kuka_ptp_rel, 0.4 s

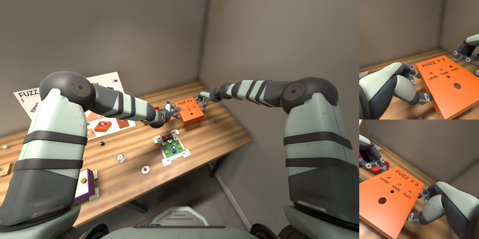R joints 114 14 22 71 -6 -16 -21, 649 -107 105, -10 30 -95, 94 34 0, 29, tips 10 11 104, 11 67 105, 5 36 62, -8 34 55. L joints 115 6 31 98 11 32 33, 605 9 98, 26 -64 -73, -92 -39 1, 28, tips 9 -12 104, 12 -69 106, 5 -37 62, -8 -34 55. Torso joints 738. Base. Head 0 52. Camera 132 -1 645, 62 0 -79, 0 -100 0

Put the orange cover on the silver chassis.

R: PTP_REL {A1 11.11, A2 0.17, A3 0.60, A4 18.87, A5 3.10, A6 9.05, A7 2.59}
R: SET_thumb({thumb_x 2.5, thumb_y 0.5, thumb_z 0.0})
R: SET_index({index_x 1.5, index_y -0.5, index_z 0.6})
L: PTP_REL {A1 8.74, A2 6.25, A3 -0.96, A4 17.97, A5 1.59, A6 7.80, A7 1.68}
L: GRIP(26.8)
L: SET_thumb({thumb_x 1.6, thumb_y 0.0, thumb_z 0.2})
L: SET_index({index_x 0.1, index_y 1.2, index_z -0.4})
